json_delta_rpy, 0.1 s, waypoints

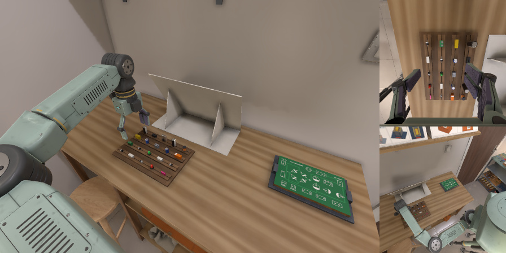R 744 219 128, 1 -1 -100, 86 -51 1, 95. Base. Camera 242 1 540, 78 1 -62, 1 -100 0

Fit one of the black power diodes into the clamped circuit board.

{"arm": {"position": {"x": -0.3, "y": 7.4, "z": -43.8}, "rotation": {"roll": 0.2, "pitch": -0.3, "yaw": 0.9}, "grip": 0.49}, "base": {"forward": 0.4, "left": 0.3, "turn_left": 0.0}}
